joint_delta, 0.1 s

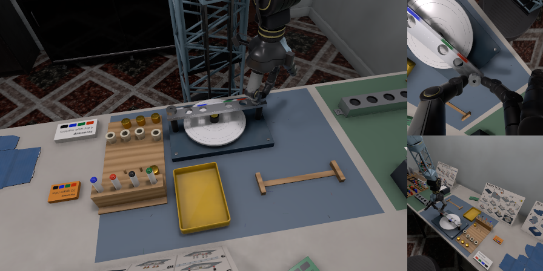R joints 21 32 14 132 -22 18 -108, 520 -69 116, -1 1 -100, -50 86 1, 25, tips 0 -27 176, 30 120 161, 0 22 178, -30 122 159. Torso joints 603. Base. Camera 1010 -391 620, -62 18 -77, 34 94 -6

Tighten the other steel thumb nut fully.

R446494439499597494684484t500511496i500492506m500485494r500492506 B500500500
